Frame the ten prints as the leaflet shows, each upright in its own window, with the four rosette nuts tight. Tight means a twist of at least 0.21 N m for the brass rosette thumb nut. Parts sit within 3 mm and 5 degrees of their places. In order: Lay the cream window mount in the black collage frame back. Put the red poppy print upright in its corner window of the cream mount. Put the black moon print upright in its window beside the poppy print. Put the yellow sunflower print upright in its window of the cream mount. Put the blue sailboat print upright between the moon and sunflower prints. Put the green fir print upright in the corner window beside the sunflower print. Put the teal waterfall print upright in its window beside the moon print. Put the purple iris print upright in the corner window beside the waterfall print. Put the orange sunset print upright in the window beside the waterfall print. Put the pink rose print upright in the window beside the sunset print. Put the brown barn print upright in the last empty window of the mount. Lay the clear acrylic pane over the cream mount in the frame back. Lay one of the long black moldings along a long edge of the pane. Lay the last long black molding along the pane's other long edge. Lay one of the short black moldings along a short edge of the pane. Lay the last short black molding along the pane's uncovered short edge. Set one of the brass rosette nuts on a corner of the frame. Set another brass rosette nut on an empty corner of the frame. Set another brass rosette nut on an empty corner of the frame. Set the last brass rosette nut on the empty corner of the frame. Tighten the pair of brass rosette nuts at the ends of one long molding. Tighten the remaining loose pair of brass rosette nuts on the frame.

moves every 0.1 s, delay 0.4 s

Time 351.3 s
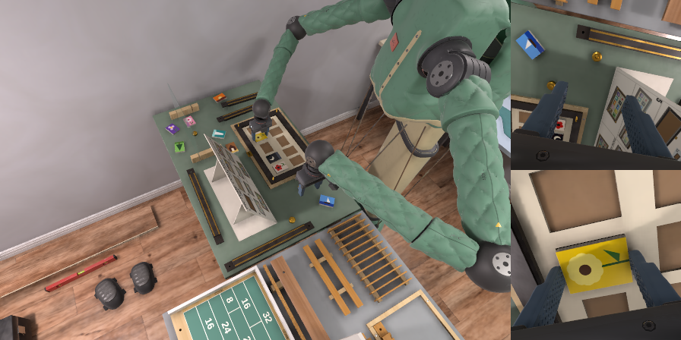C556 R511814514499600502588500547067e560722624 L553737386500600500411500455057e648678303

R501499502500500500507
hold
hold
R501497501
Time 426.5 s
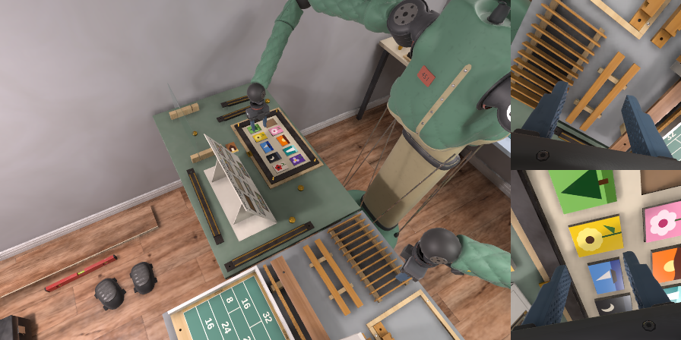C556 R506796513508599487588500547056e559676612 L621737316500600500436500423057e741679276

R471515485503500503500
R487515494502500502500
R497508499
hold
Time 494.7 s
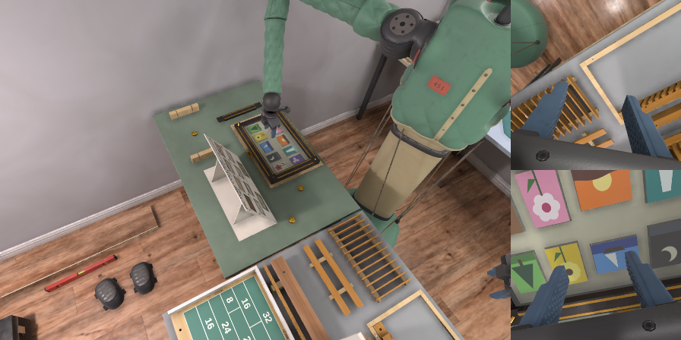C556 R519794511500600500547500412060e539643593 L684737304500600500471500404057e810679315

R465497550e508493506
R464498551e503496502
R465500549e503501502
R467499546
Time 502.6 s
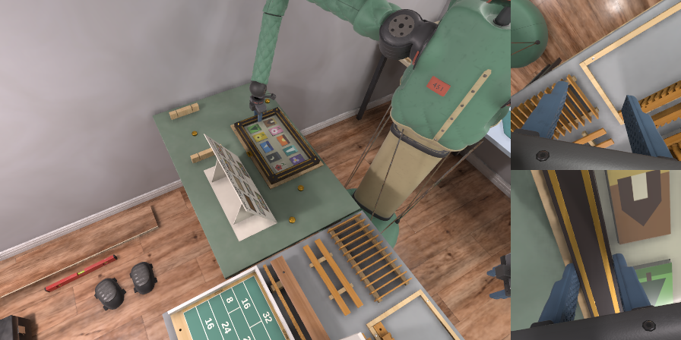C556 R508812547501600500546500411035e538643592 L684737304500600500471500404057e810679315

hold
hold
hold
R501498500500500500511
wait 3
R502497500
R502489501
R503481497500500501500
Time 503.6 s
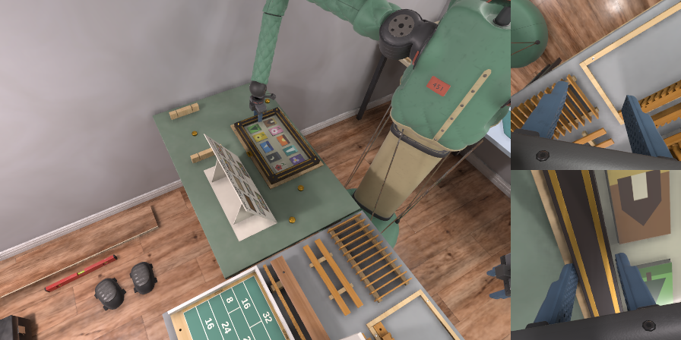C556 R508812547501600500546500411046e538643592 L684737305500600500471500404057e810679315

R506476481500502501500
R510477463500505500508
R514483449500508500500
R515490443500509500500
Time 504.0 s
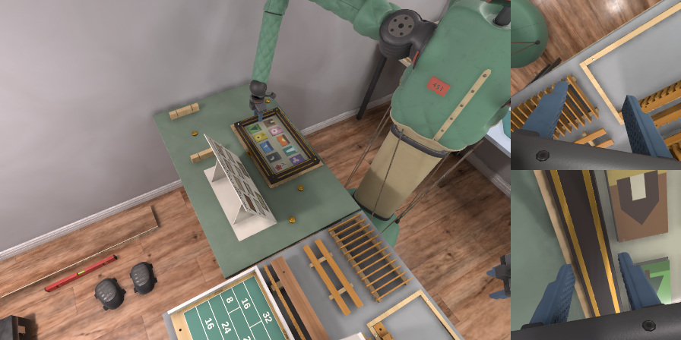C556 R508808547500600500546500411046e541641594 L684737305500600500471500404057e810679315

R515494440500509500500
R515494439500508500500
R517494441500508500500
R517495440500509500500
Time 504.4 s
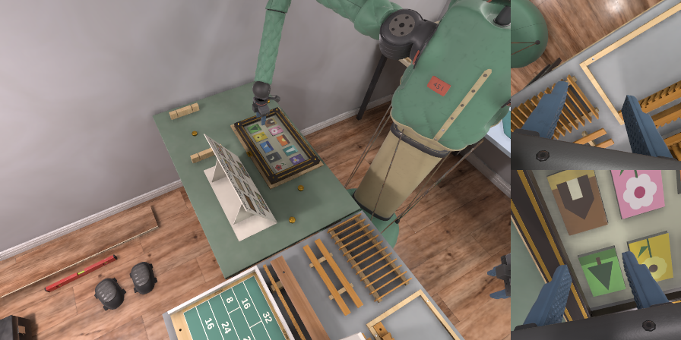C556 R512802530500600500539500408054e541641594 L685737305500600500471500404057e810679315

R517495440500509500500
R517496440499509500500
R517497439499509500500
R517498440500509500500
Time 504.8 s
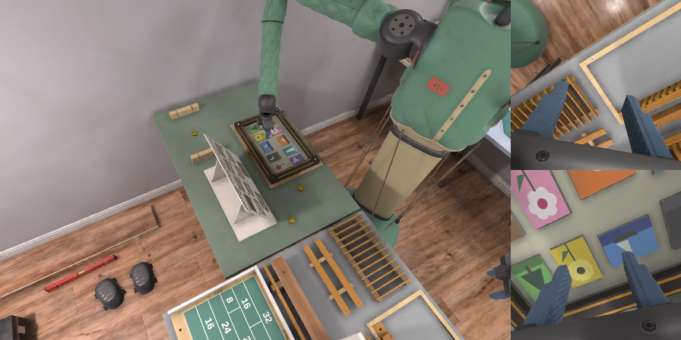C556 R519800505500600501527501404054e533648587 L684737304500600500471500404057e810679315

R516498440500508500500e471525454
R516499439500509500500
R515499440500509501500
R517501441500509500500
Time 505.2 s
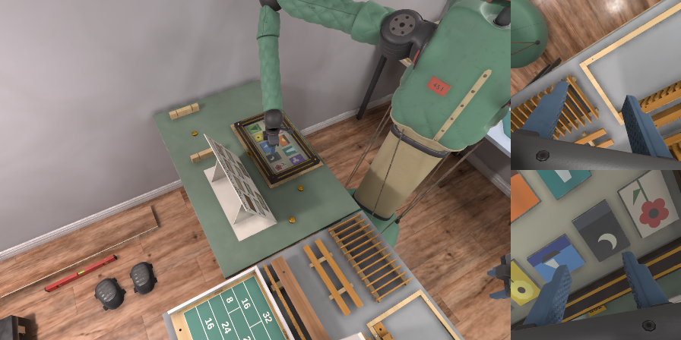C556 R525799479500600500514500401054e523658574 L684737304500600500471500404057e810679315

R516502441499509500500
R516502440499509500500e481525443
R516503441499508500500e483523440
R516503441500508500500
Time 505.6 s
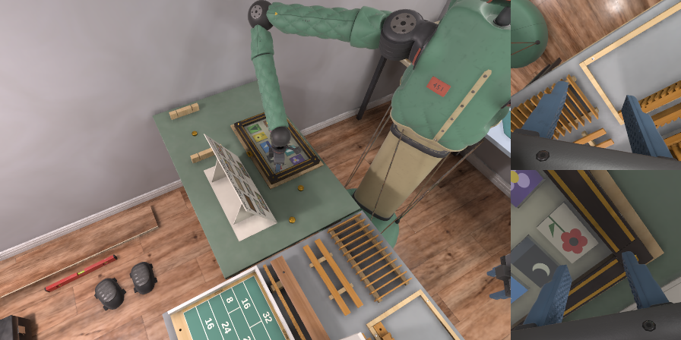C556 R532799454500600501501501400054e511668555 L684737304500600500471500404057e810679315

R516504442500509500500
R515504442500509501500
R516505444500508501500e496522440
R515504447499507500500e499519444
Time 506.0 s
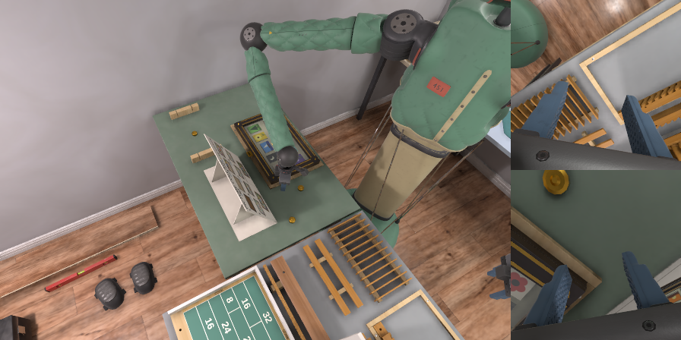C556 R538801428500600500488500401054e504678532 L684737304500600500471500404057e810679315

R510503461499506500500e501514458
R507502474499504500500
R504500488
hold
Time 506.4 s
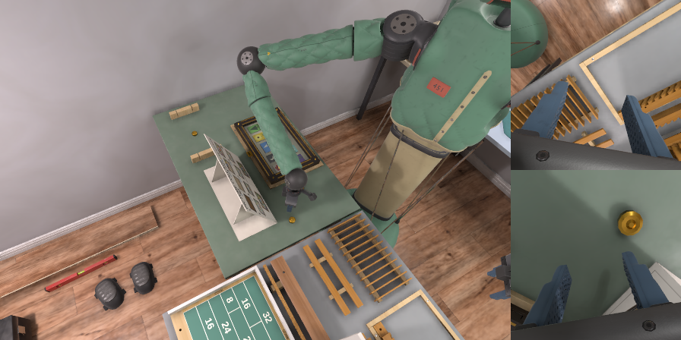C556 R545803403500600501476501403054e501688508 L685737304500600500471500404057e811678315

R500499502
R500499501
hold
hold
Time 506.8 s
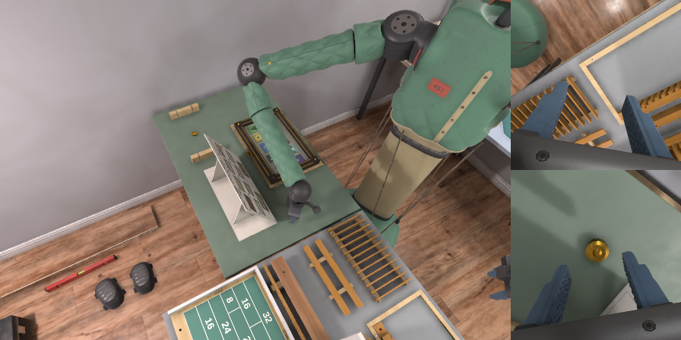C556 R548804393500600500471500404054e502693496 L685737304500600500471500404057e811678315

R499499502
R498499502
hold
hold
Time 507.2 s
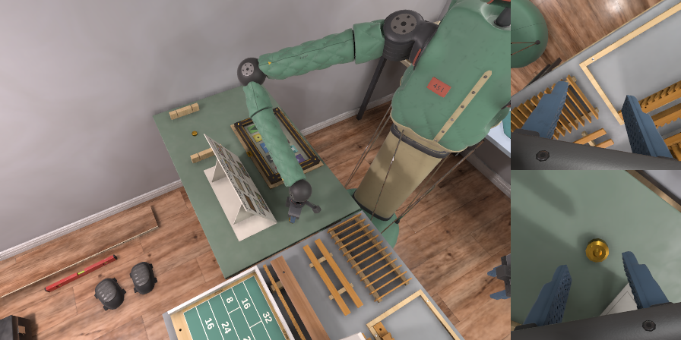C556 R548804393500600500471500404054e502693496 L685737304500600500471500404057e811678315

hold
R500501501
R500510501
R500520501
R500523500
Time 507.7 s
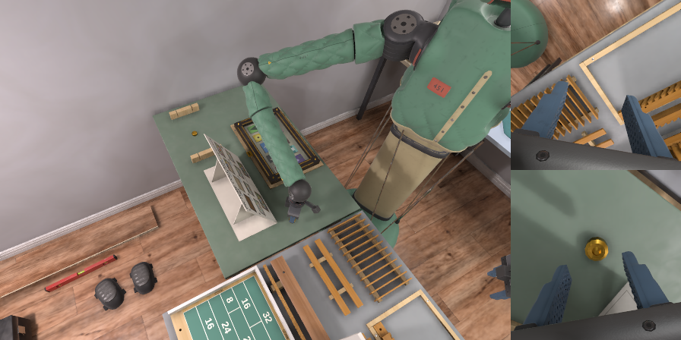C556 R547804393500600500471500404054e502692497 L685737304500600500471500404057e811678315

R499521500e503510489
R500517501
R500512501500501500470
hold
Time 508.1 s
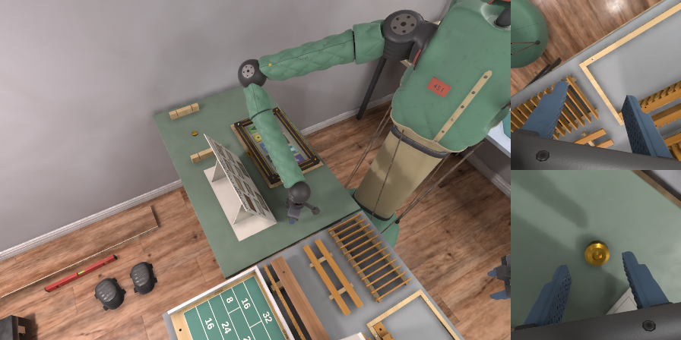C556 R547809393500600500471500404054e502695496 L685737304500600500471500404057e811678315

hold
hold
hold
R499498501500500500494
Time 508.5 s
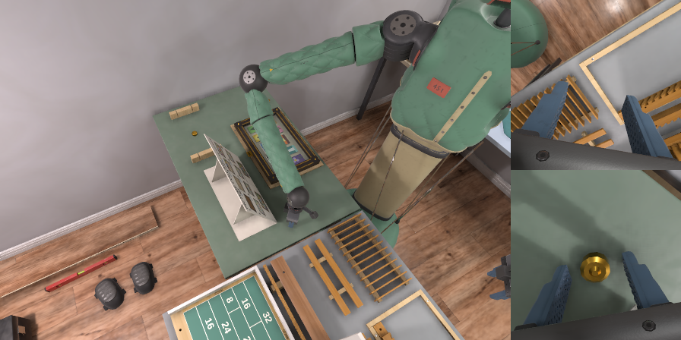C556 R547817393500600500470501405040e504699493 L685737304500600500471500404057e811678315

hold
hold
R500499502
hold
hold
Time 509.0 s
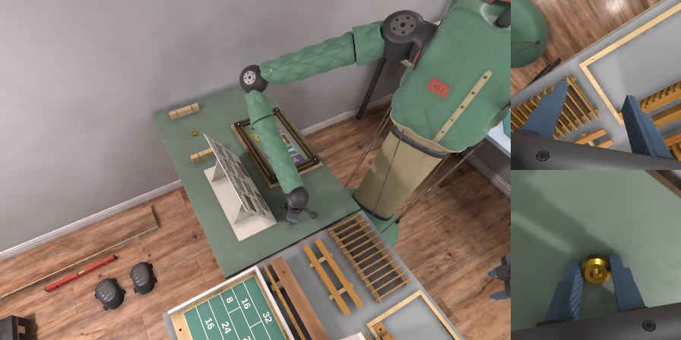C556 R547817393500600500470500405029e504699493 L685737304500600500471500404057e811678315

R501499502
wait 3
R500490502
R499480504
R494472516
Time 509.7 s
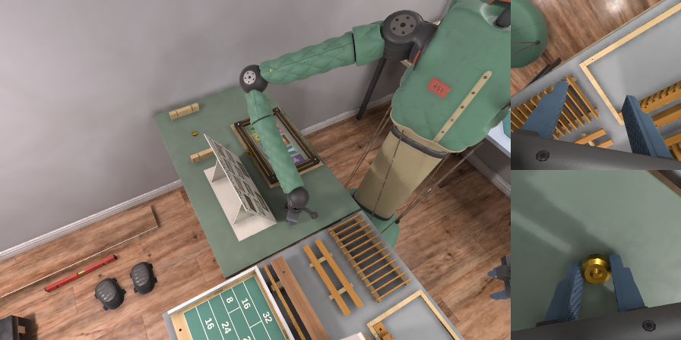C556 R547817393500600501470501405029e504699493 L685737304500600500471500404057e811678315

R490469530e494477529
R485470543e495473541
R482474549e498474546
R480480553e502477550
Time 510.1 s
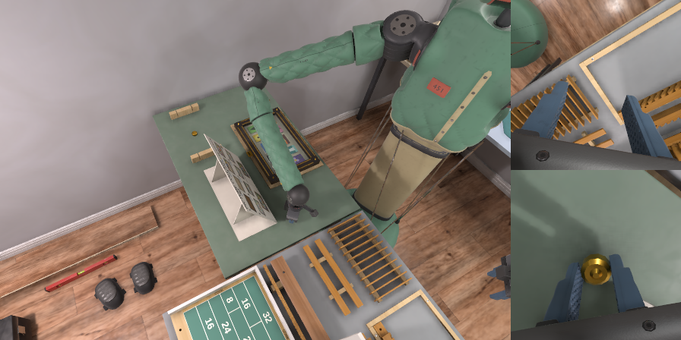C556 R547812394500600500470500405029e503697495 L685737304500600500471500404057e811678315

R480483552e505478550
R481487551e508480548
R480491552e510479548
R481494551e511480543
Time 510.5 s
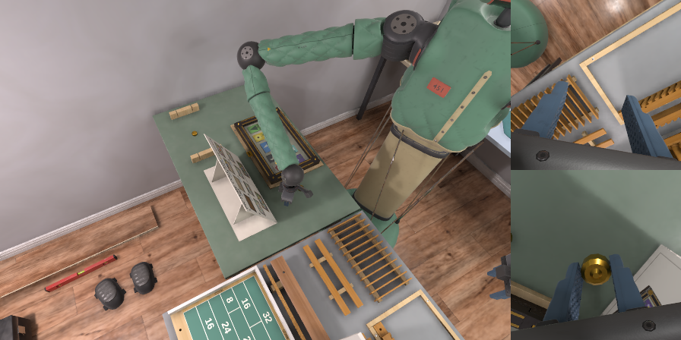C556 R539799415500600500470500405029e502683519 L685737304500600500471500404057e811678315

R484496545
R489498532
R493499520
R497500509
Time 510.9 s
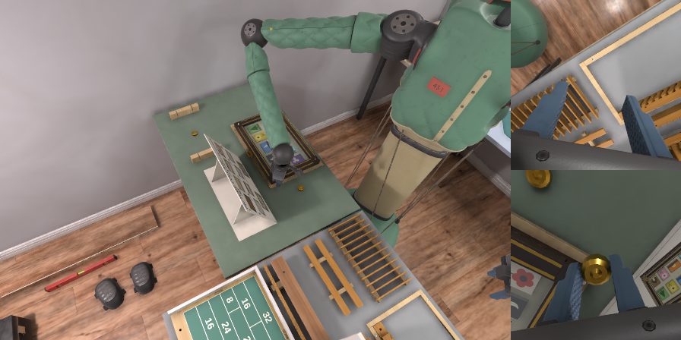C556 R531796434500600500470500405029e505676536 L685737304500600500471500404057e811678315

hold
hold
R501498501
hold
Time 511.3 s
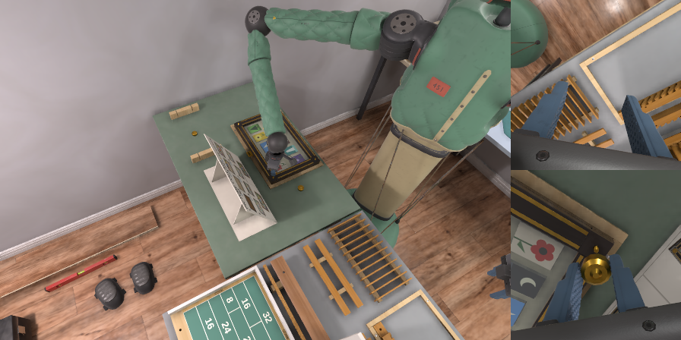C556 R527795446500600500470500405029e509671549 L685737304500600500471500404057e810679315

hold
hold
R501498500
hold
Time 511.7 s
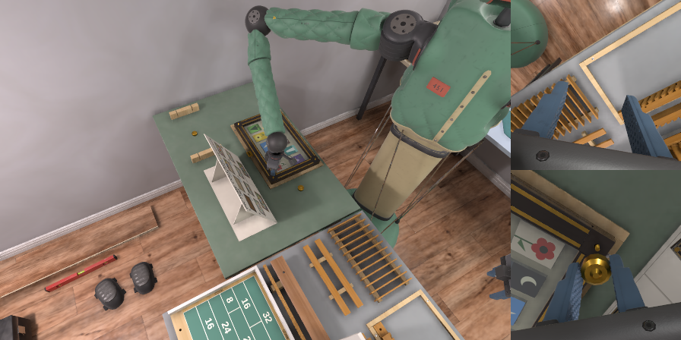C556 R527795446500600501470501405029e509671549 L684737304500600500471500404057e810679315

R501499500
hold
hold
R501511500
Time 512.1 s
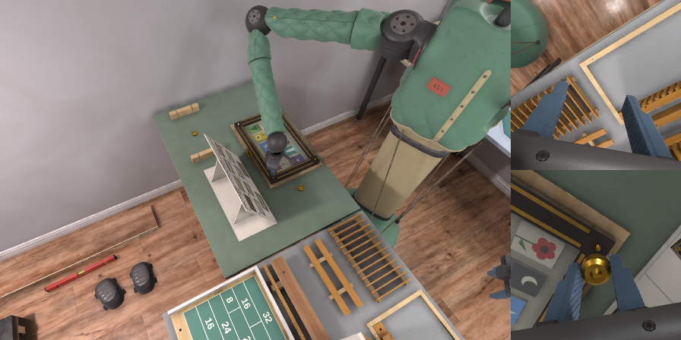C556 R527795446500600500470500405029e509670549 L684737304500600500471500404057e810679315

R501522499
R501523499
R501517500
R501509501
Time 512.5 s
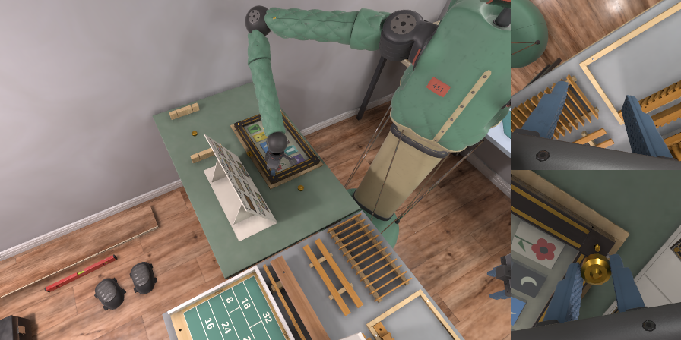C556 R527796446500600500470500405029e509671549 L684737304500600500471500404057e810679315

R501504500
R501501500
R501502501
R501502501
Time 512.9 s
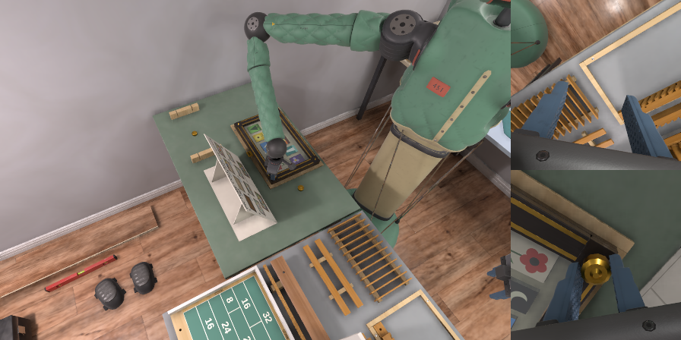C556 R527805445500600501470501405029e508675545 L684737304500600500471500404057e810679315

R501503501
hold
R501501500
hold
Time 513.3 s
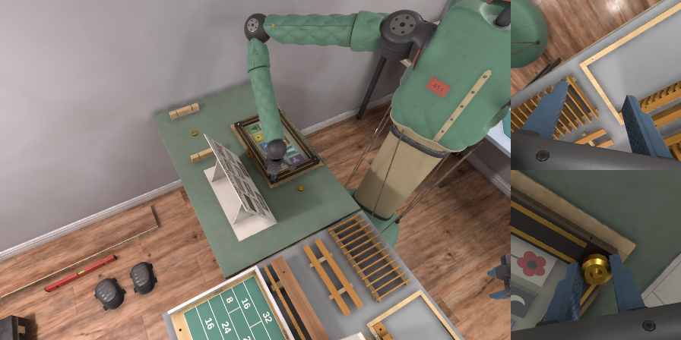C556 R527806445500600500470500405029e508676545 L685737304500600500471500404057e810679315

R501498501
R501498501500500500513
hold
hold
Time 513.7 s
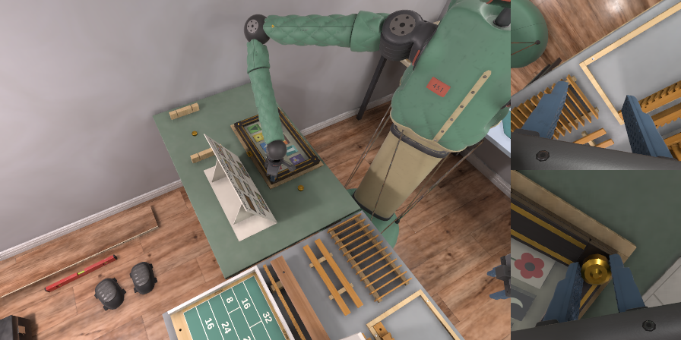C556 R527808445500600501470501405029e508676544 L684737304500600500471500404057e810679315

hold
R500497501
R501490500e498495498
R504483499500498500500
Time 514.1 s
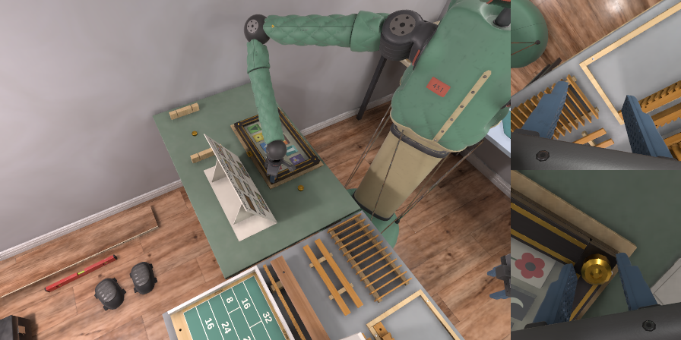C556 R527807445500600501470501405042e508676544 L684737304500600500471500404057e810679315

R517479495500489500500
R533481492500478500512
R545490488500470500500
R551499486500466500500e491514470
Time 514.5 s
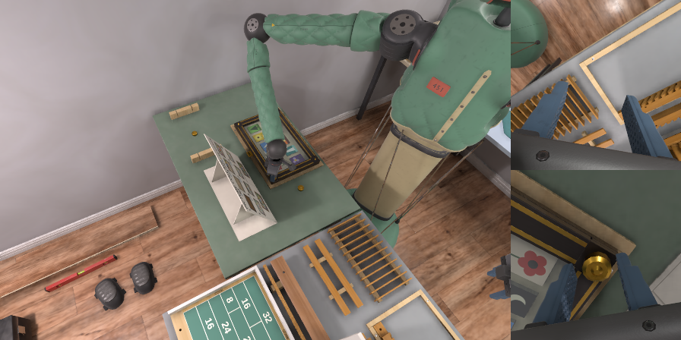C556 R527805445500600501470501404042e508675544 L684737304500600500471500404057e810679315

R550507486500467500500e491518465
R545509486499470500500e492518464
R536510490499476500500
R524507494500484500500
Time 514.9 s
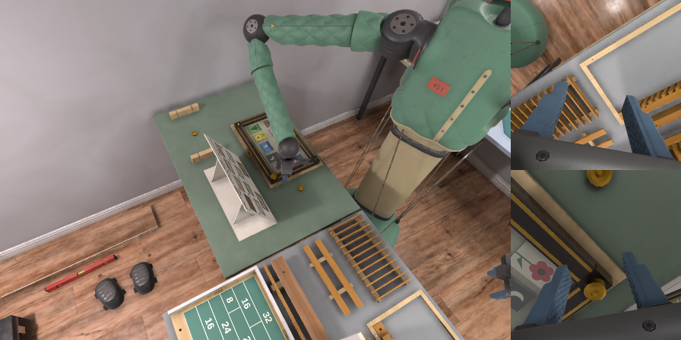C556 R545800440500600501510501401054e506677539 L685737304500600500471500404057e810679315

R512503499500492500500
R504501501
hold
R500499501
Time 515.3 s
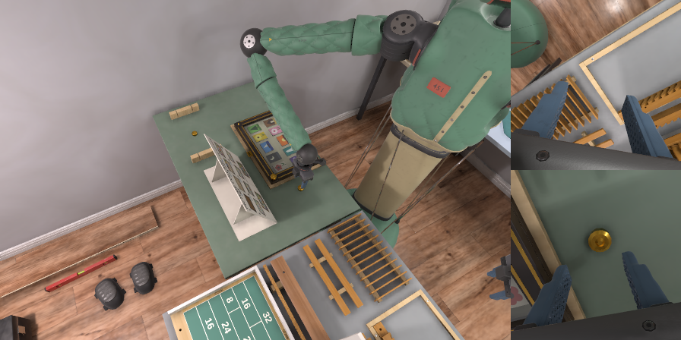C556 R559803436499600500543500410054e504682529 L684737304500600500471500404057e810679315

hold
hold
R499500501
R499500501
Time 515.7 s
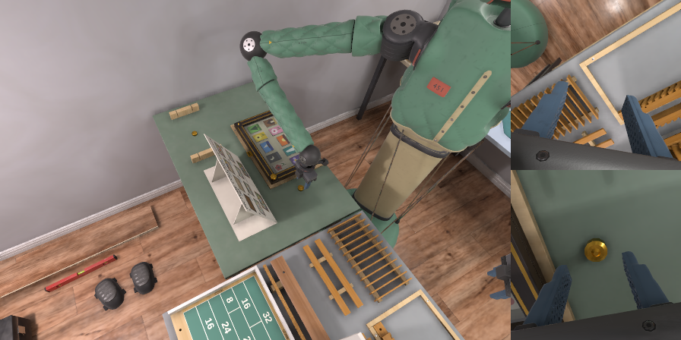C556 R561804435499600500547500411054e503684527 L685737304500600500471500404057e810679315

hold
hold
R500510501
R500520501
R500524501
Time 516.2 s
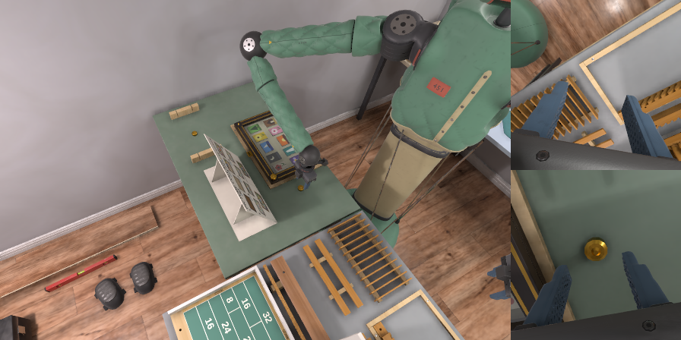C556 R560804435500600500546500411054e503684527 L685737304500600500471500404057e810679315

R500521501
R500517501e500508489
R501512501500500500470
R500505501
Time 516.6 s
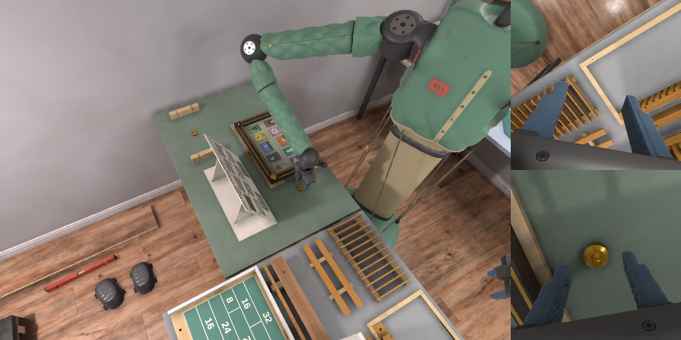C556 R560811435500600500546500411054e504688524 L685737304500600500471500404057e810679315

hold
R500498501
hold
hold
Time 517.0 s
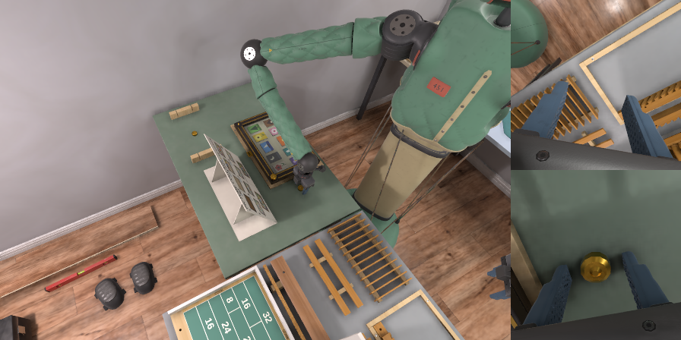C556 R560817435500600500546501411054e504690522 L685737304500600500471500404057e810678315

hold
R500490501500500500495
R502481504
R508472515
R515468527
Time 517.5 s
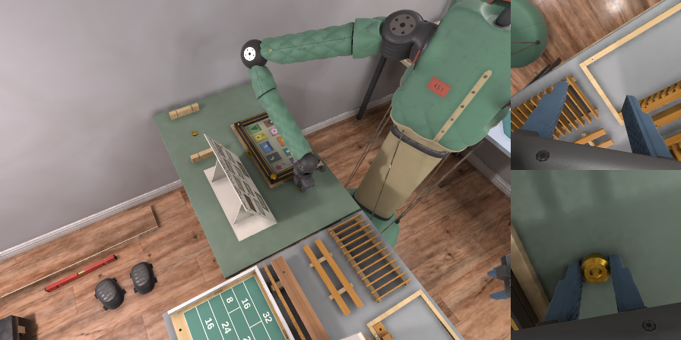C556 R560817435500600500546501411029e504690522 L685737304500600500471500404057e810679315

R520469539e504480532
R524473545
R526478548
R526483549
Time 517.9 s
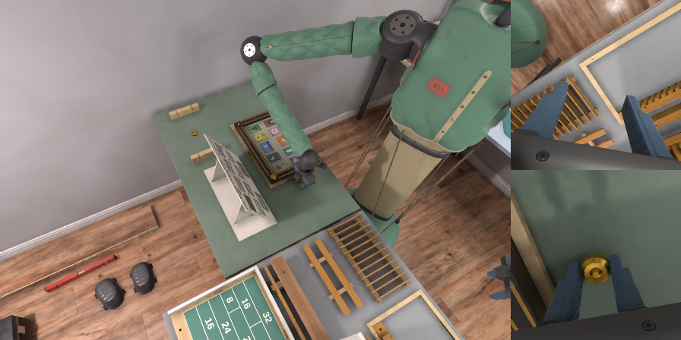C556 R561810437500600500546501411029e504687526 L684737304500600500471500404057e810678315

R524489545
R522493540
R517496530
R510497519e503494508
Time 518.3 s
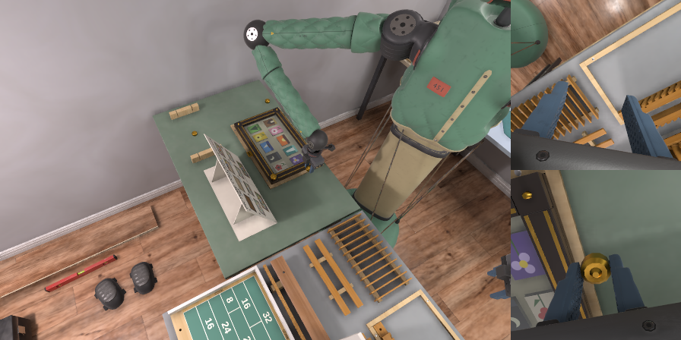C556 R571799455499600500546500411029e508680542 L685737304500600500471500404057e810678315

R505498508
hold
hold
R500499501
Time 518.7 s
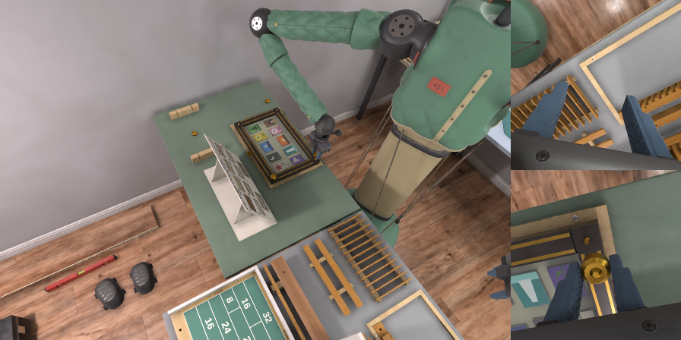C556 R580795471499600500546500411029e513676555 L685737304500600500471500404057e810679315

hold
hold
R501499502
hold
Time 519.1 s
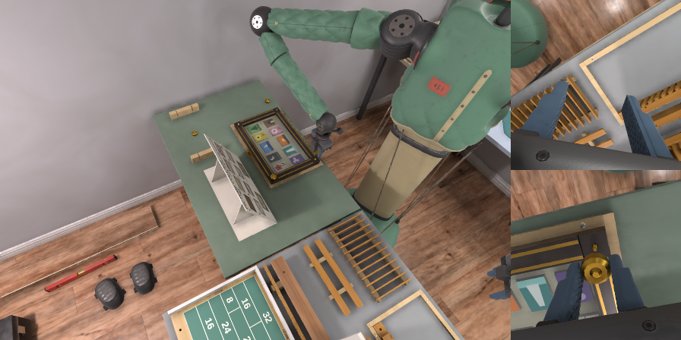C556 R581795473500600500546501411029e513675556 L684737304500600500471500404057e810679315

R501499501
hold
hold
hold
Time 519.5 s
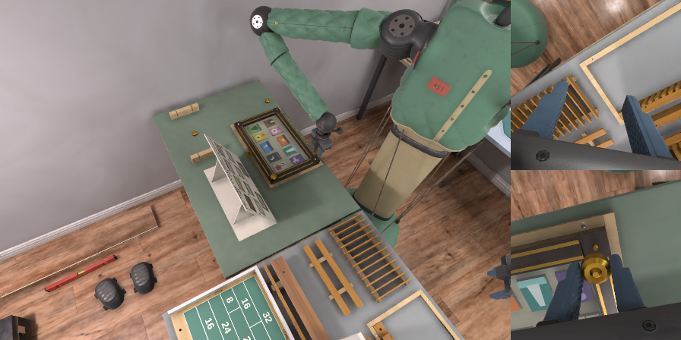C556 R581795474500600500546501411029e513675556 L685737304500600500471500404057e810679315

R500512501
R500523502
R501524502
R500517501
R500509501
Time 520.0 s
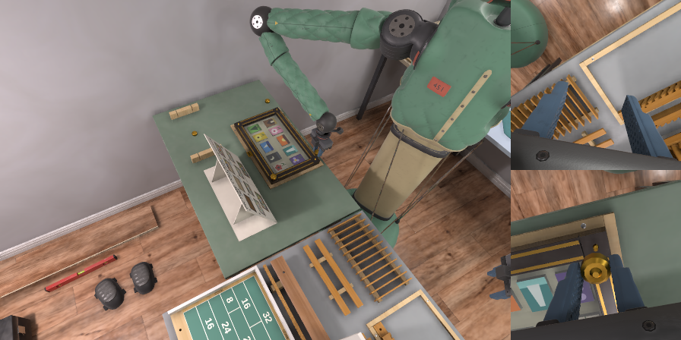C556 R581797474500600500546501411029e513676555 L685737304500600500471500404057e810679315

R500504501
R501501501
R501502500
R501503500
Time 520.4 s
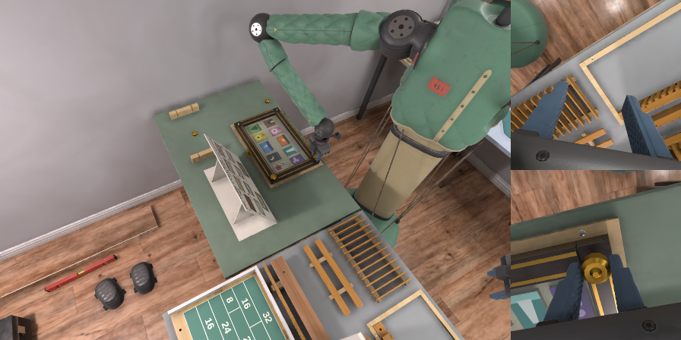C556 R581805474500600501546501411029e512680552 L684737304500600500471500404057e810679315

R501503501
hold
R500500501
hold
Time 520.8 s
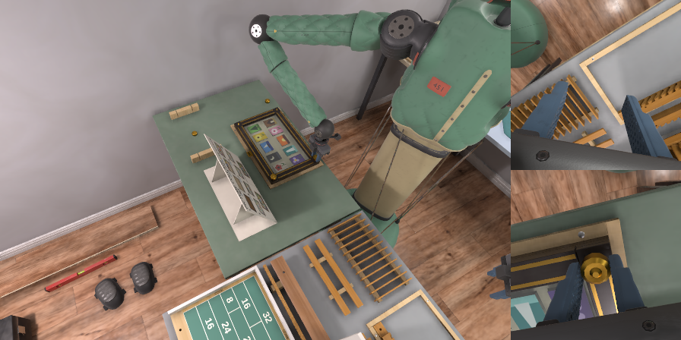C556 R581806474500600500546501411029e512681551 L685737304500600500471500404057e810679315

hold
R501499501500500500513
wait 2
R500499501
R500498501
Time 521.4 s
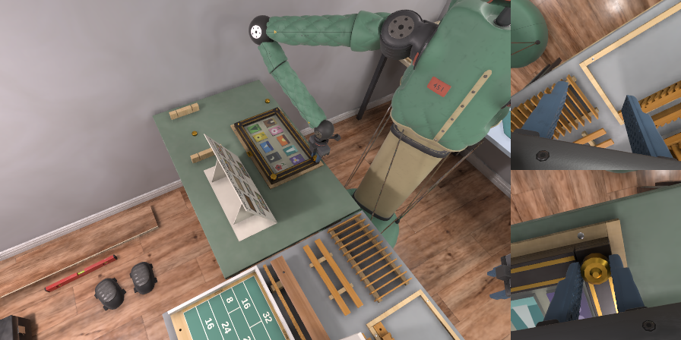C556 R581807474500600500546501411029e512681551 L685737304500600500471500404057e810679315

R499490501
R495483503500501500500
R478481508500509500500
R459483514500518500512
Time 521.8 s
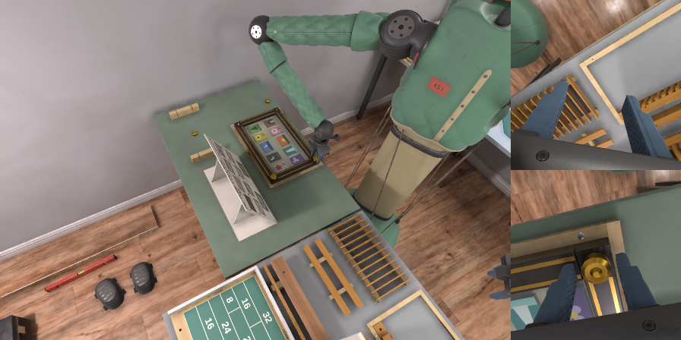C556 R581807474500600501546501411042e512681551 L685737304500600500471500404057e810679315

R446488518500524501500
R442494520500525501500
R438496520499526500500
R438496519499527500500
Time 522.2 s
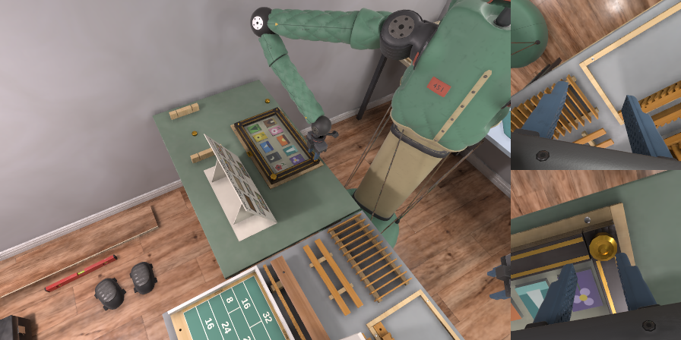C556 R574801476500600501538501408042e514676557 L684737304500600500471500404057e810679315

R439496519500526500500
R440497519500526500500
R441497519500526501500
R440498520500526501500
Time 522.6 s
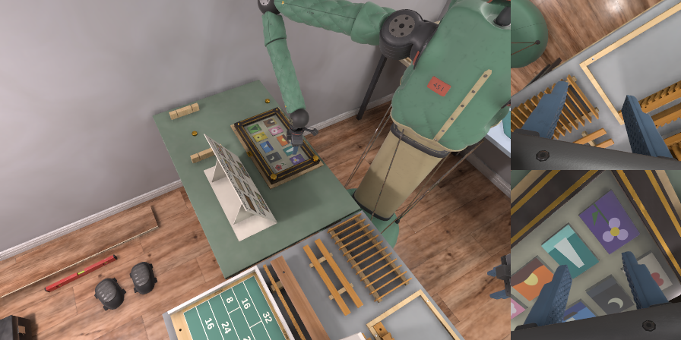C556 R549798483500600500502500400054e521661572 L685737304500600500471500404057e810679315

R439498520500526500500e506496506
R439499519500526500500e503499503
R441499519500525501500e500501499
R439500520500526501500e497502495
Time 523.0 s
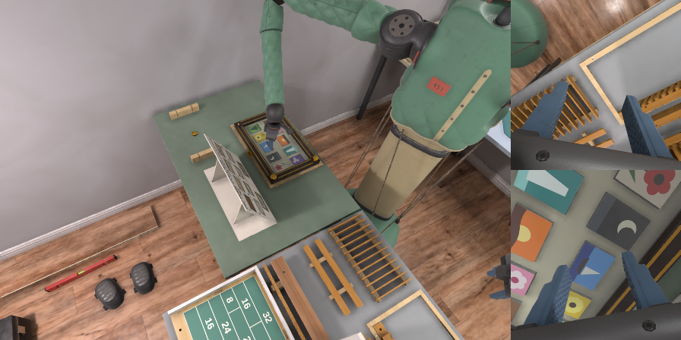C556 R523798491500600500464500407054e526654579 L684737304500600500471500404057e810679315

R439501520500526501500e494505493
R441501518500526501500
R442501518500526500500
R441501519500526500500
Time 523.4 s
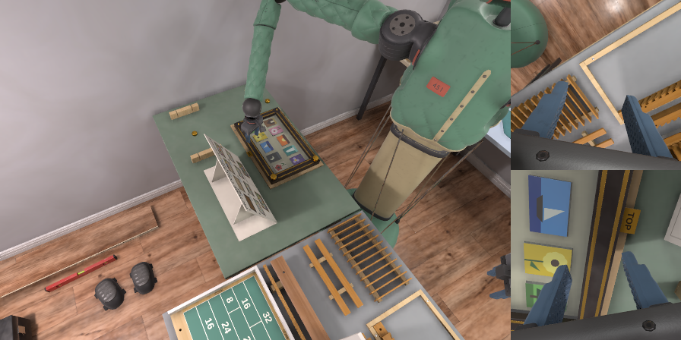C556 R497798499500600500432500427054e528652582 L684737304500600500471500404057e810679315

R441502519500525501500
R441504519501525501500
R441505519501526501500
R441505518500526501500e479516470
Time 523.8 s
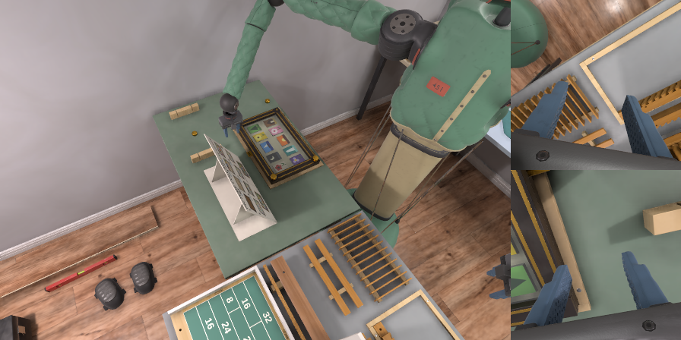C556 R468799508501600500407501463054e525655577 L684737304500600500471500404057e810679315

R442506519500525501500
R443504518500524501500
R458504515501519500500
R471502510501513501500
